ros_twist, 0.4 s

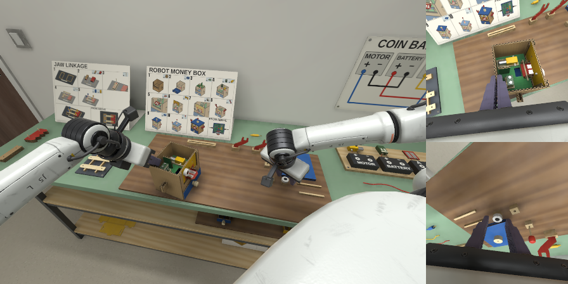R 308 -520 41, 2 -50 -87, 100 5 0, 42. L 582 -173 121, 27 -51 -82, -88 -47 0, 3. Base. Head -39 40. Camera 136 -53 558, 60 -48 -64, -63 -78 0

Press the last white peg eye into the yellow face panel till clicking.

right_twist: {linear: {x: 0.000, y: 0.000, z: 0.000}, angular: {x: 0.00, y: 0.00, z: 0.00}}
right_gripper: {position: 0.000}
left_twist: {linear: {x: 0.000, y: 0.000, z: 0.000}, angular: {x: 0.00, y: 0.00, z: 0.00}}
left_gripper: {position: 0.000}
cmd_vel: {linear: {x: 0.000, y: 0.000}, angular: {z: 0.000}}
head: {pan: 0.00, tilt: 0.00}
